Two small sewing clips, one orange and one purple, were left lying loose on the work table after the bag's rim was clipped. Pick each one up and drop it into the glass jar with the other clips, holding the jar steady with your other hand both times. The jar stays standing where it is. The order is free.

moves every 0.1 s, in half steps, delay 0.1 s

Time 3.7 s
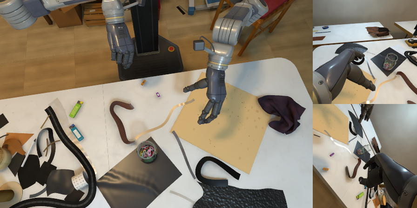C570 R466661354474593473553491416016t515525624i515567625m506543573r490540565l479539559e390621374 L520658306445579475462503593096t515512623i521394624m504394625r487393622l472396602e578654403

R552588534495472517500e566522464 L458576447488488529500e473534499
R547592529495472517500e562544473 L459578451490490529500e453552502
R540596524494472520500t500500499 L464578452490490529500e437564503
R528592517495476515500 L463578459490490522500e445546499
R514578507498484509500 L469564470493492514500e458524494
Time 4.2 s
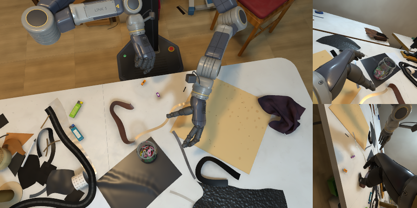C570 R479687362467586460575498433019t515523624i516570625m506543574r490540566l479539560e407630367 L508679291429559462453500588096t515512623i521394624m504394625r487393622l472396602e566667403

R505558503499492504500 L476548481495496507500
R500538500 L485532489
R498522498 L493518495
hold
R500500500
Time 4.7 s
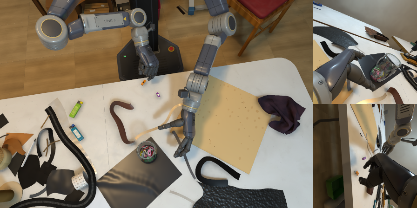C570 R480699362466584458578500437019t515523624i516570625m506543574r490540566l479539560e408635367 L503690287427555459451500587096t515512623i521394624m504394625r487393622l472396602e561669403

L500498502
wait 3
R498498502 L498496502
hold
R500498502
hold
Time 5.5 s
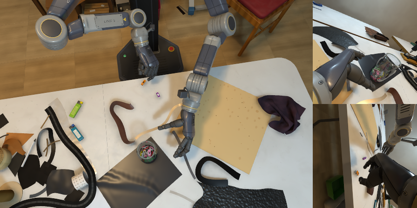C570 R480699361466584458578500437019t515523624i516570625m506543574r490540566l479539560e408635367 L503690287427555459451500587096t515512623i521394624m504394625r487393622l472396602e560669403

hold
R498502500 L492500500
R498508498 L483504495
R497514496500498500500 L471506490
R495516495 L462508483
R495518495 L457506482
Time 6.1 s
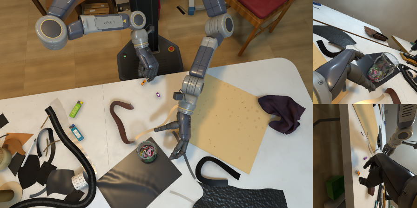C570 R479702360466584458578500438019t515523624i516570625m506543574r490540566l479539560e406636368 L497691284427555459451500587096t515512623i521394624m504394625r487393622l472396602e555668399

R495518495 L459506482
R497518496500498500500 L461504481
R497516496 L464502483
R498512498 L471500488
R500510500 L478500490t500496501i500504501m500504500r500504500l500503502
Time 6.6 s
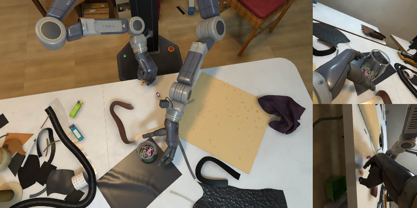C570 R478707359467584458579500439019t515523624i516570625m506543574r490540566l479539560e405638369 L487692279427555459451500587096t515512623i521394624m504394625r487393622l472396602e546665394

R500506500 L484500493t500495501i500502501m500501500r500505500
R500504502 L491498496t500485503i500508502m500505500
Rt500502500i500499500r500500499 L496498499t500496501i500503501m500501500
Rt501507499i501495499m500500498r500500498l500500498 Lt500502500i500501500m500503500
Rt501511498i501491498m500500497r500500497l501500497 Lm500501500
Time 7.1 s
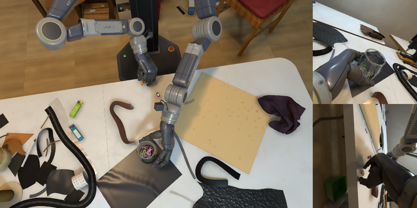C570 R478707359467584457579500439017t514524624i515569625m506543574r490540566l479539559e405638369 L484693277427555459451500587090t515504625i521400626m504398625r488398622l472399604e543663392

Rm500500497r500500497
Rt501504500i500495500m500500497r500500497l501501497
R498502502t501498501i500500501m500500497r500500497
Rt501496501i500503501m500500497r500500497l500500498 L501498504
Rt500495501i500504501m500500497r500501498l500500498
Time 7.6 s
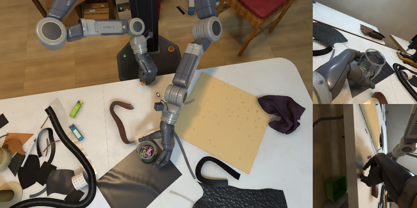C570 R478707359467584457579500439007t515531623i516563624m506543569r490540561l479540555e405638369 L485693277427555459451500587094t515507625i521399625m504399625r488398622l472399604e543663392

Rt500495501i499505501m500501499l500500499 L501500504
Rt500495501m500500501r500501501l500500501
Ri499505501m500500503r500500502l500500502
Rm500500503r500500503l500500503
Rt501505500i500497500 Lt500496500i500505500m500505500r500505500l500504502
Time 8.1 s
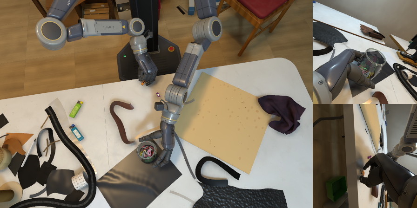C570 R478707359467584457579500439013t514527624i515566624m506543570r490541562l478540556e405638369 L485693277427555459451500587094t515507625i521399625m504399625r488398622l472399604e543664393

Rt501509499i501492499m500500499r500500499l500500499
Rt502510498m500500497r500500497 Li500504500m500505500r500505500
Ri501492498l501501498 Lt500497500i500504500m500505500r500505500l500502501
Rt501505499i501494499m500500497r500500497l501501498 Lt500496500i500504500m500505500r500505500l500502501
Rm500500497l501501498 Lt500496500i500504500m500505500r500505500l500503501
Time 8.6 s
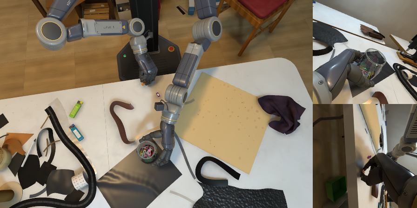C570 R478707358467584457579500439000t515536622i516560624m507543567r490541560l479541554e405638369 L485693277427555459451500587080t515501625i521407626m504407625r488406622l472403606e543664393

Rr500501497l500500498 Lt500497500i500504500m500505500r500505500l501504502
Rt500503499i501494498m500501498l500500498 Lt500497500i500504500m500505500r500505500
Rt500504499r499501498 Lt500497500i500504500m500505500r500505500l500507502
Rm500501498r499501499l500501499 Lt500497500i500504500m500505500r500505500l500509501
Ri501495499m500501499l500501499 Lt499500500i500501500m499500500r500504500l500506501
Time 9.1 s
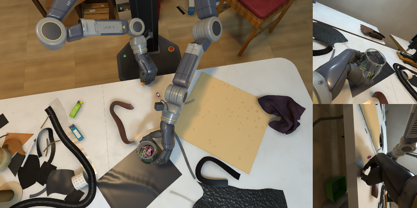C570 R478707358467584457579500439000t515537623i516559624m507544563r490542557l478541552e405638369 L485693277427555459451500587070t515498625i521412625m504413625r488414621l472413609e543664393

Rt501504499r500501499 Lt500495500i500502500m500501500
Lt500490500i500504500
Ri501494499
R498496502t501505499 Lt501490500i500506500m500504499r500502500l500502500
R498486502500498500500 Lm500505499
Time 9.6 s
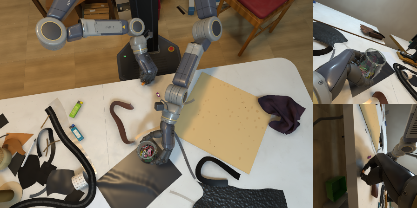C570 R478707359467584457579500439000t516537623i516558625m507545563r490543556l478542551e405638369 L485693277427555459451500587069t515496624i521412625m504413625r488416622l473415609e543664393

R498468500500494500500t500504499e489470498
R496450501498492500500t500502500i500498500m500500501r500500501e485454497 Lt500490500m500504500
R495434497498490500500t500501500i500499500m500499502r500500502l501499502
R490420492498486500500m500499503r500499503
R482412483498484500500t500502500i500497499m500499503l500499502
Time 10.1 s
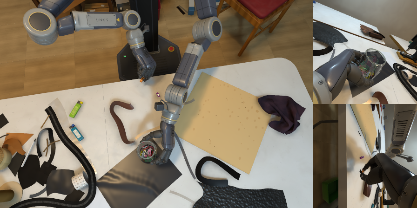C570 R477695357470584454583499445000t515536623i516559625m507544564r490542557l479541552e401629369 L485693277427555459451500587069t515496624i521413625m504413625r488416622l473417609e543664393

R472410473498484500500m500500503r500499502l500499502e437412540
R463418461498484500500e427410554 Le503492495
R453432449498484500500t500504499e419440570
R444450438498484500500i501496499e414488577
R439466431498484500500t501505498i501495498m500500499r500501499l500501499e425512573 L498498502500500502500
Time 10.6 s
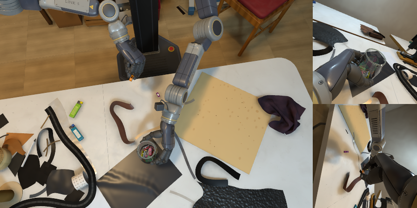C570 R467673346477583448591499458000t515537624i516559625m507544567r490541560l478540554e382608382 L485693277427555459451500587069t515496624i521413625m504413625r488416622l473417609e544663392

R439476425498482500500t501506498i501494498m500500498r500501498l500501498e445516560
R446484417498482502500t501507498i501493498m500500497e467500539
R461486412496484501500t501508498i501493498r500501498l500501498e490506512
R479484408496484501500m500501498r499501498e506512489
R501484408496482501500i501492497
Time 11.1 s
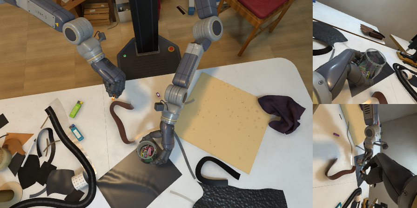C570 R453667323485582444596499473000t515537624i516558625m507544564r490543557l478542552e369610395 L484693277427554459451500587069t515496624i521413625m504413625r488416622l473417609e544663392

R524484409496482501500t501508497m500501499
R544484415496482503500
R557486423498482502500e564530434
R564488425496484501500e569528439
R566492427496484501500e578534441
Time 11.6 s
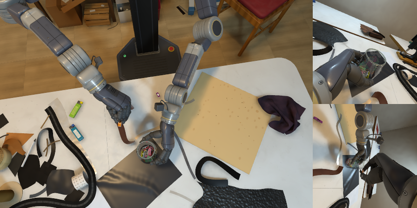C570 R465663296495580440600499491000t516537623i516558625m507545563r489543556l478542551e384618378 L484693277427554459451500587069t515496624i521413625m504413625r488416622l473417609e544663392

R561502432496484501500e581538446
R555514440496486501500e579534457
R543522450496488501500
R528528466496490501500 L501496504
R514530479498492500500
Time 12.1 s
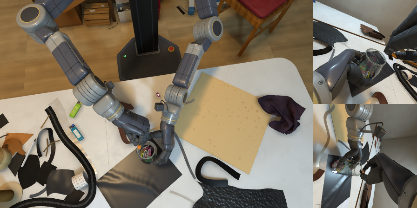C570 R479668280503579439600500504000t516537623i516558625m507545563r489543556l478542551e403627368 L484693277427554459451500587069t515496624i521413625m504413625r488416622l473417609e544663392

R506524491t501507498i501494498m500500499
R504514497498498500500t501504499i501497499m500499500
Rt500503500i500498500m500499502r500499501l501499501
Rm499499503r500499502l501499502
Rm499499503r500499503
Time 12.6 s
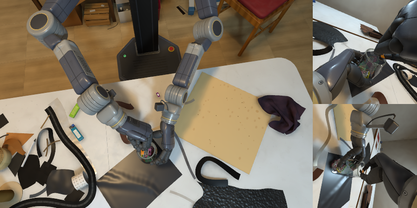C570 R480672278504579438600500506000t515537624i516559625m507544565r490542557l478541552e406630367 L485693277427554459451500587069t515496624i521413625m504413625r487416622l473417609e544663392

Ri501495499l501499502
hold
hold
R501496506t501504499m500500501
hold
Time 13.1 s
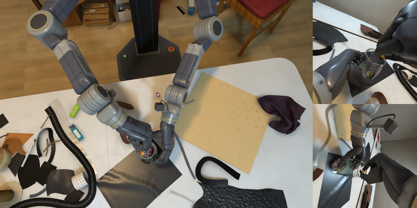C570 R480672278504579438600500506000t515537624i516558626m506544566r490542560l479540554e406630367 L485693277427554459451500587069t515496624i521413625m504413625r487416622l473417609e544663392

hold
hold
R500498502
R500498500i500497499
Rt500501500i500499500
R500500502t500499500i500501500
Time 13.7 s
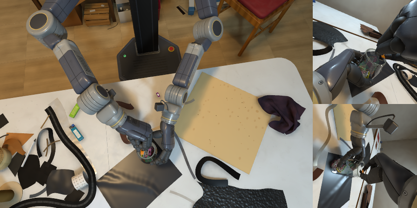C570 R480671278504579438600500506000t516537624i516559626m506543567r490542560l479540554e406630367 L484693277427554459451500587069t515496624i521413625m504413625r487416622l473417609e544663392

Rt500498500i500502500
Rt500496500i500503500
Rt500496500i499504500
Rt500496500i499503500m500500502r500500502l500500502
hold
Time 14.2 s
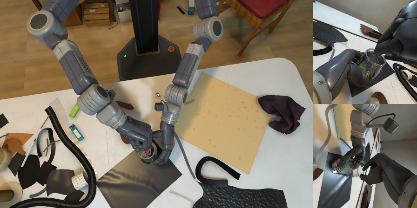C570 R480672278504579438600500506005t515533625i516563626m506544567r490542560l479540554e406630367 L485693277427554459451500587069t515496624i521413625m504413625r487416622l473417609e544663392

Rm500501504r500500503
Rl500500502
R501496504t500496500i500503500m500500502r500500502
R500486510500498500500t500492500i500507500m500500502r500500502l500500502
R498478521m500500502
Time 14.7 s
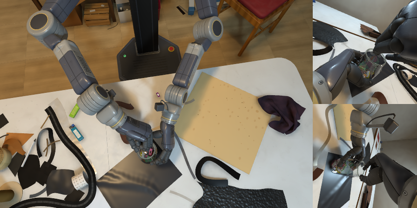C570 R480671278504579438600500506010t515529625i515565626m506544572r490542563l478540558e406630367 L485693277427554459451500587069t515496624i521413625m504413625r487416622l473417609e544663392

R491472537500496500500m500500502e471482508
R482470549502494502500r500499501
R466476564502494500500l501499501
R453486577502492500500r500499501
R444496585502490500500e424502547
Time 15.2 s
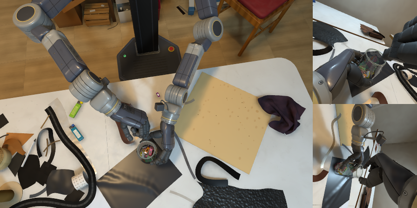C570 R474665291507579439599500511019t515523624i515571626m506544574r490541565l478539559e390627374 L485693277427554459451500587069t515496624i521413625m504413625r487416622l473417609e544663392

R441504588502490502500e426504554
R445512591502490502500e431512559
R456516595502490500500e437514562
R480518600502490500500 Lt502489500i499506500
R507518601502490502500
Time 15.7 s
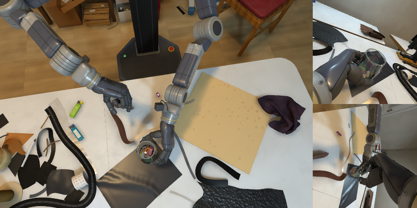C570 R460668316512580441598500520019t515523624i515571626m506544574r490540566l479539559e371629391 L484693277427554459451500587069t515496624i521413625m504413625r487416622l473417609e544663392

R538518592504490501500e489498515
R562518581504490501500e506490491
R576520572502490502500e523490471
R582524562502490500500e531490461
R580538553502490500500e540502455
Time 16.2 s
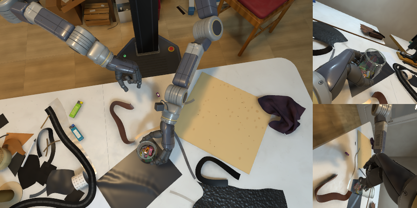C570 R472673337516581444596501529019t515523624i515571626m506544574r490540566l479539559e371627391 L484693277427554459451500587068t516496624i520413625m504413625r487416622l473417609e544663392

R573556544502490500500e544516456 Lt500489500
R558568531502492500500
R540568516500492500500
R524562507500494500500
R511552502500496500500
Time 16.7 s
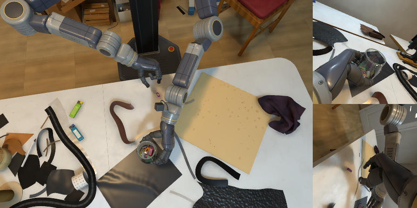C570 R490689346521582447593500537019t515523624i515571626m506544574r490540566l479539559e382632381 L484693277427554459451500587068t515496624i520413625m504413625r487416622l473417609e544663392

R506536499500496500500
R504522499e509512496
R502512502e507500494
Re504500497
hold
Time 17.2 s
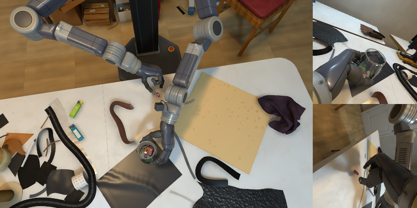C570 R492698346522582448592500539019t515523624i515571626m506544574r490540566l479539559e384638380 L484693277427554459451500587068t515496624i520413625m504413625r487416622l473417609e544663392

hold
R502504500
R504510497
R507518492
R508524490
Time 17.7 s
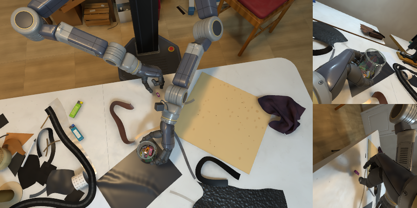C570 R492700345522582448592500539019t515523624i515571626m506544574r490540566l479539559e386640380 L484693277427554459451500587068t515496624i520413625m504413625r487416622l473417609e544663392

R507526492500498500500
R505524493
R505518495 Lt499489500
R504514497
R502510498
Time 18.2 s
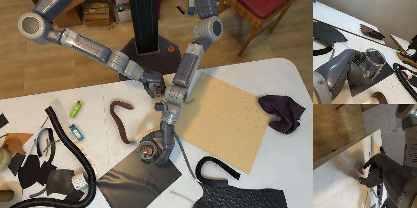C570 R493706343523582448592500540019t515523624i515571626m506544574r490540566l479539559e388644380 L484693277427554459451500587068t515496624i520413625m504413625r487416622l473417609e544663392

R502506502 L501498504
hold
hold
Rt501505500i500495500
hold
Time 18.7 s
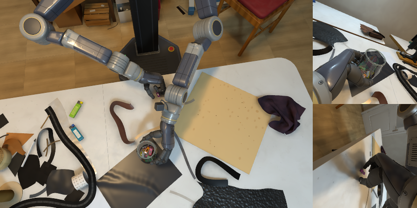C570 R494707342523582448592500540019t515523624i515570626m506544574r490540566l479539559e388645380 L484693277427554459451500587068t514496624i520413625m504413625r487416622l473417609e544663392

Rt501506500i500494500
Rt501505500i501493500
Rt501505500i501493500
Rt501505500i501492500 Lt501489500i501505500
Rt500505500i501491499
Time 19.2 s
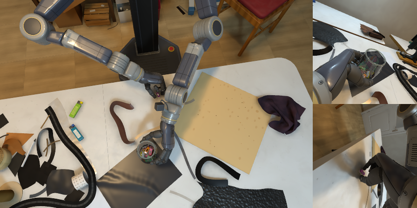C570 R494707342523582448592499540009t515530625i515564626m506544574r490540566l479539559e388645380 L484693277427554459451500587068t514496624i520413625m504413625r487416622l473417609e544663392

Rt500505500i501490499
Rt500505500i501490499
Rt500505500i501491499
Rt500502500i501493499
Rt501505498i502491497
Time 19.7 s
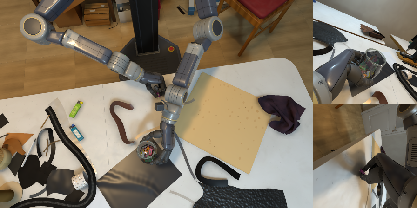C570 R494707342523582448592499540000t514535625i516557627m506544574r490540566l479539559e388645380 L485693277427554459451500587068t515496624i521413625m504413625r487416622l473417609e544663392

Rt502510496i502488496m500500497r500500497l500500498
Rt503513495i502489496l501500497
R498500500t502513496i501492497m500500497r500500497
R492492502500502502500t503513496m500500497r500500497l501501497
R486478503500504502500m500500497
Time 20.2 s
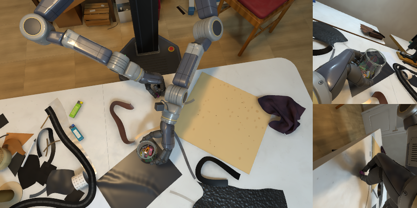C570 R493707342522582448592500539000t514533625i516552626m506544570r490540562l479539556e388644380 L485693277427554459451500587068t515496624i521413625m504413625r487416622l473417609e544663392

R483460506500504500500t503510497i501495498m500500497r500500497l500500498e482472504
R477446507498506500500t502508498i500498499m500500497r500501497l500500498e475462507
R466430505498506500500r500501498l500501499e466456515
R459418500498508500500r500501500e463450520
R456412493498510500500t502510498m500500501e464452524
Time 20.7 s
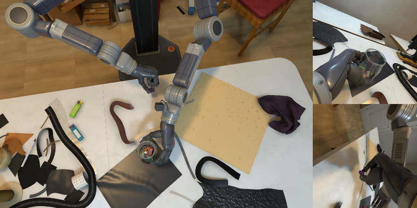C570 R485690343519582446594500534001t515532625i516552626m506544566r490541559l478541554e379633383 L484693277427554459451500587068t515496624i521413625m504413625r487416622l473417609e544663392

R456412485498510498500t502512497i501497499m500500501e465456528
R455418469500508498500t502513496i501496498m500500499r500501499
R457428450500508500500i501495498l500500499
R464448428498510500500t502513496i501494497m500501497r500501498l500501498
R473466412498510500500t502512497i501495498r500501498e517500482
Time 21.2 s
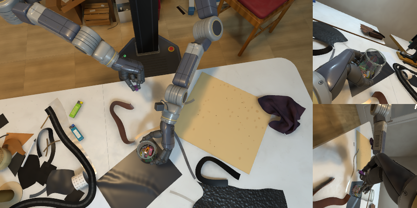C570 R472670330515581443597500525001t515533625i517552626m506544565r490542558l478541553e373626388 L484693277427554459451500587068t515496624i521413625m504413625r487416622l473417609e544663392

R488476404498510500500t502509498i500497499m500500499e532500467
R500478400496510501500t502508498m500499502r500500501l501499501e542500458
R510480402496510501500t502509498r500499502e550498455
R520480402498510500500t501510497m500500502l501499502e561494450
R529482404498510498500t501512497l500500501e571494448 Lt502489500i499506500
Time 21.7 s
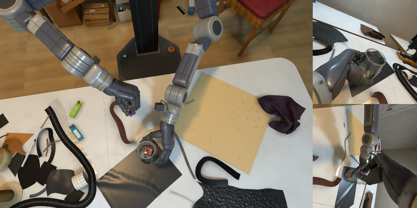C570 R472664302509580441599500516001t516532625i516552626m506544566r490542559l479540553e385625377 L484693277427554459451500587068t515496624i521413625m504413625r488416622l473417609e544663392

R534488407496510499500t501513496i501496498
R531500414496510501500i501495498m500500499r499501499l500501499
R528514427496508501500t502513496i501494497m500500498r499501498l500501498
R518526447496506501500t502514496i501493497m500500497
R510534467498506500500m500501498r500501498 Lt500489500m501504499
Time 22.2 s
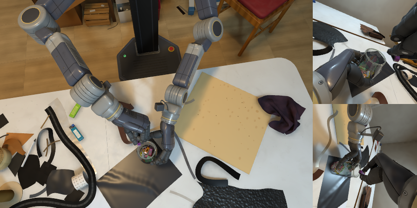C570 R479666280505579439600500509000t515533625i516553626m506544564r490543557l478542552e404627367 L485693277427554459451500587068t516496624i520413625m504413625r488416622l473417609e544663392

R505530483t502512497i501494498l500500499e523512495
R503522493498502500500t502511497i501495498
R500510500498502500500t501508498i500497499m500500501r500499500l501500500
Rm500499502r500499502l501499502
Rm500499503
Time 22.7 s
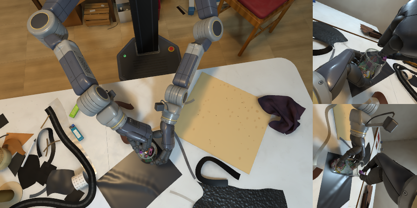C570 R480671277504579439600500506001t516533625i516553626m506545565r490542558l479541552e407629367 L485693277427554459451500587068t515496624i520413625m505413625r488416622l473417609e544663392

Rt501509498r500499502l500499502
R502498502
R506498501
R510498500t500507498i500498499m500500501r500500501
R508498500t500502499i500499500r500501500
Rt500499500i500501500m500500499r500500499
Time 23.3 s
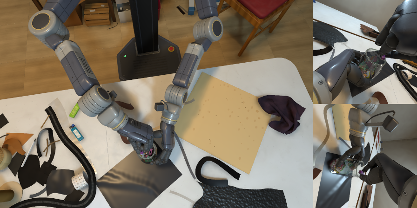C570 R481671276503579439600500506001t515532625i516553626m506544567r490542559l478540554e409629366 L485693277427554459451500587068t515496624i520413625m505413625r488416622l473417609e544663392

Rt501498500i500503501m500500499r500500499
Rt501497500i500504501
Rt500496500i499506501
Rt500495500i498512500m500499504r500499503l500500502
Rt499500499m500500505r500498503l501499504
